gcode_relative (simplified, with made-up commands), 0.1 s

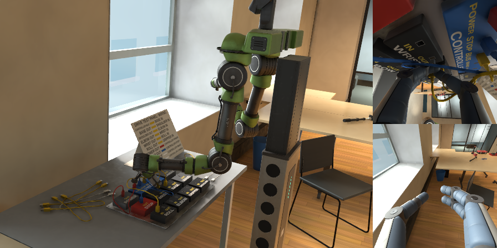R 467 -633 427, 15 -93 -34, -98 -19 8, 24, tips 0 -21 145, 12 20 146, -12 20 146. L 420 209 75, -21 -58 -79, 89 -45 10, 0, tips 0 6 141, 12 1 140, -12 -17 148. Base. Camera -475 1707 927, 43 -85 -29, -88 -47 7

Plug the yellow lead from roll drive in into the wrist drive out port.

T2 G91 G1 X0.9 Y1.1 Z-1.7 A-0.3 B0.3 C-0.7 S0.0
